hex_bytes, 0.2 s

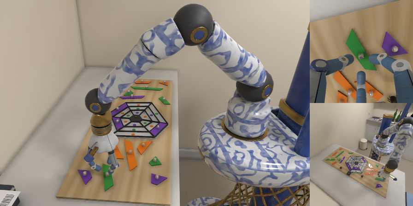R -151 614 613, 0 100 0, -70 0 72, 33, tips 0 -24 146, 21 12 147, -21 12 147. Base. Camera 675, 1 51 86, 100 -2 0

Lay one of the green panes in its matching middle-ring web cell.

7F780189E800800800D0E8008348007CB7E68018347E8801800800800
